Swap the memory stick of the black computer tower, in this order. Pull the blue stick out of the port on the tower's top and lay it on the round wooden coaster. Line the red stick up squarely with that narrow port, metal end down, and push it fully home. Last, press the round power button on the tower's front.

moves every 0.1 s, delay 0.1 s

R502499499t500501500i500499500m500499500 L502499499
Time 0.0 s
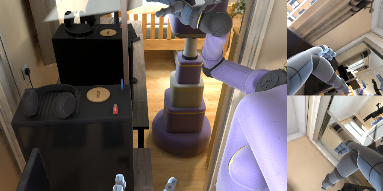C536 R512570459403496476477481595083t517489604i526592607m507592607e574639486 L503615334508487599599486490082t517511604i526408607m507408607e561677261

R501505502500501498500t500511501i500488500m500488500
R500515506500501496500
R499527511499502493500t500515501i500489500m500489500
R498537515499503489500t500513500i500489500m500489500
R497542517499504487500t500502500i500499500m500499500
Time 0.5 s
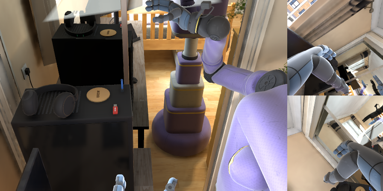C536 R511584464403509479478485596055t517506606i526577607m507577607e576648484 L503615334508487599599486490082t517511604i526408607m507408607e561677261

R496545518499504487500t500512500i500491500m500495500
R496546519499504487500t500504500i500495500m500495500e517527491
R497545519499504487500i500495500m500495500e519523493
R497545519499505487500t500503500i500497500e518520492
R496545518499505487500t501517498i500488498m500494499e517518492
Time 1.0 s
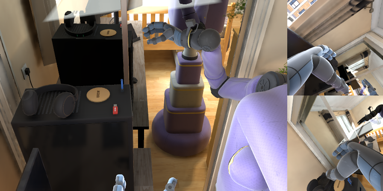C536 R508607474405529486482491598045t517511606i526572607m507572607e585662479 L503615334508487599599486490082t517511604i526408607m507408607e561677261

R496545518499504486500t500501500i500498500m500499500
R496546519499504486500t500496500m500499500
R496545519499504487500m500503500
R496545518499504487500e515508496
R496544517499504487500e513505498
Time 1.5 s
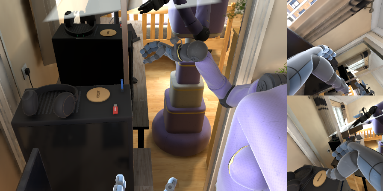C536 R506633485415551491488497599043t517511606i526570607m507570607e594669475 L503615334508487599599486490082t517511604i526408607m507408607e561677261

R496541517499504488500e510504498
R497535514499503490500e506503499
R499524510500502493500
R500513505500502496500
hold
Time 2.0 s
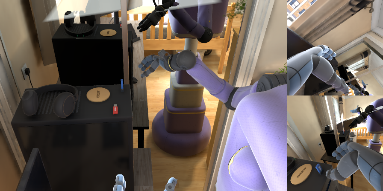C536 R504649492423564495493500600044t517510606i526570607m507570607e597671474 L503615334508487599599486490082t517511604i526408607m507408607e561677261

hold
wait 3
R502497499
R503496498
hold
hold
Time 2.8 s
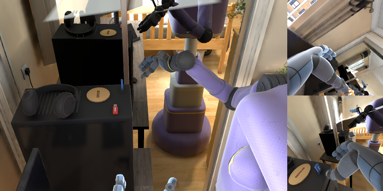C536 R504649492423564495494500600044t517510606i526570607m507570607e597671474 L503615334508487599599486490082t517511604i526408607m507408607e561677261

hold
R499501499500500503500
R496505499500500507500
R494509499499500512500
R492510498499500515500
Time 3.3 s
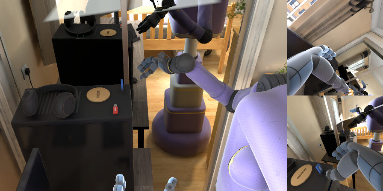C536 R502651492418556495494500600044t517510606i526570607m507570607e599675470 L503615334508487599599486490082t517511604i526408607m507408607e561677261

R491512498499500517500
R490512498499500517500
R490512498499500517500
R489513498499500518500e502517472
R489513498499500518500
